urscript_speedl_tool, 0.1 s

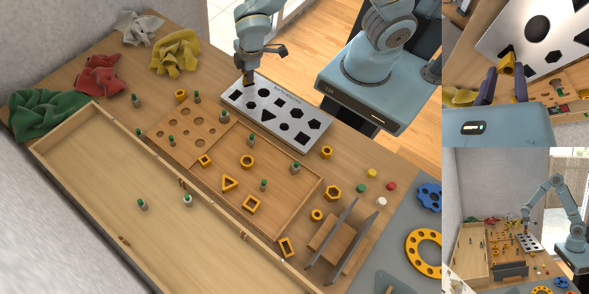R 63 673 625, 1 100 -1, 33 -1 -94, 31. Base. Camera 737, -3 87 50, 100 3 0

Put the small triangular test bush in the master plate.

speedl(in_tool([0.015, 0.000, 0.013, 0.06, 0.01, 0.04]), a=5)
rq_move(255)
set_base([0.000, 0.000, 0.00])
